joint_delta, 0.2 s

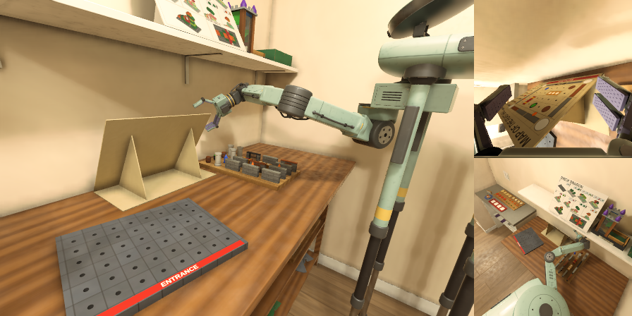R joints -66 106 88 89 133 90 -17, 833 380 233, 37 77 -52, 10 -58 -81, 120. Torso joints 619. Base. Camera -10 969 355, 68 -68 -28, -69 -72 6

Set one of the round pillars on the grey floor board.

R499500500500500499502500 B500500500
